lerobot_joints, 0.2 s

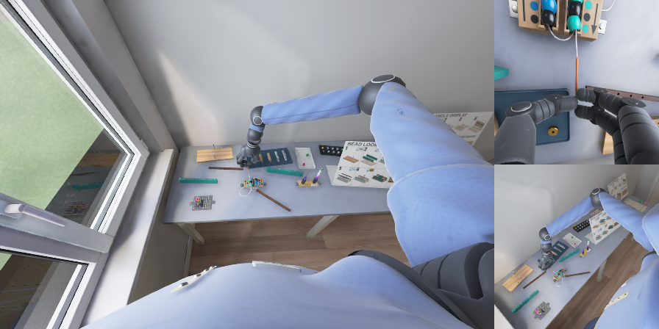R joints 83 28 -111 95 -57 -6 64, 751 -62 36, 3 16 -99, -1 99 16, 0, tips 0 -10 159, 15 8 160, -15 8 160. Torso joints 718. Camera 132 -12 844, 61 -5 -79, -9 -100 0
{"j1.pos": 83.0, "j2.pos": 28.4, "j3.pos": -110.9, "j4.pos": 95.1, "j5.pos": -57.4, "j6.pos": -6.3, "j7.pos": 64.3, "grip.pos": 0, "thumb_x.pos": 0.0, "thumb_y.pos": -9.8, "thumb_z.pos": 158.6, "index_x.pos": 15.2, "index_y.pos": 7.8, "index_z.pos": 160.0, "middle_x.pos": -15.2, "middle_y.pos": 7.6, "middle_z.pos": 160.3, "t1.pos": 718.4}

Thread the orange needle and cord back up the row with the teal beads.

{"j1.pos": 84.5, "j2.pos": 25.3, "j3.pos": -111.8, "j4.pos": 94.9, "j5.pos": -57.5, "j6.pos": -8.2, "j7.pos": 58.4, "grip.pos": 0, "thumb_x.pos": 0.0, "thumb_y.pos": -7.0, "thumb_z.pos": 157.3, "index_x.pos": 15.2, "index_y.pos": 5.7, "index_z.pos": 158.7, "middle_x.pos": -15.2, "middle_y.pos": 5.4, "middle_z.pos": 159.1, "t1.pos": 718.4}
